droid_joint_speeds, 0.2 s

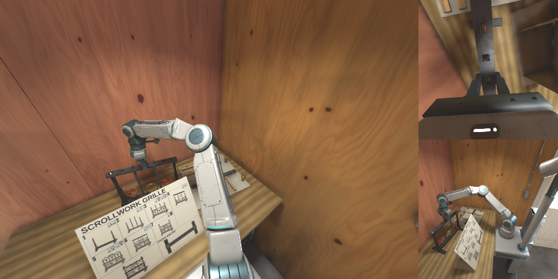R joints 28 53 66 75 -48 80 -41, 657 63 268, 1 1 -100, -97 23 0, 31. Torso joints 596. Base. Camera -1 99 789, 69 -48 -54, -57 -82 0

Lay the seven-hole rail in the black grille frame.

[0.01, 0.03, -0.04, 0.06, -0.02, -0.09, 0.02, 0.81, 0.001, 0.000, 0.000, 0.00]
